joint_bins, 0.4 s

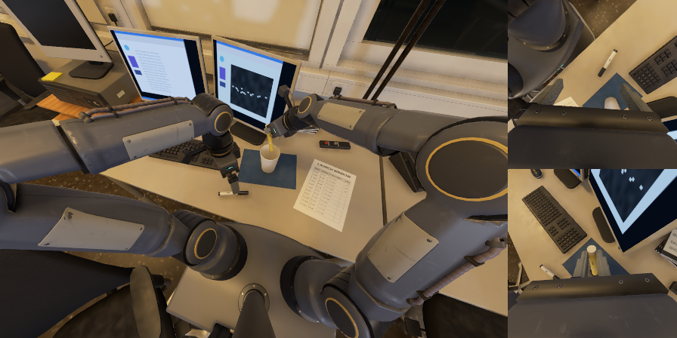R joints -43 34 -14 96 25 28 130, 493 115 256, 32 57 -76, 87 -50 -1, 15. L joints -3 -10 16 126 -13 73 -22, 258 182 257, -5 -5 -100, 71 70 -8, 110. Torso joints 437. Camera 37 23 716, 50 17 -85, 32 -95 0

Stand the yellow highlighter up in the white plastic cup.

139 135 138 137 135 112 114 0 128 128 128 128 128 128 128 255 128
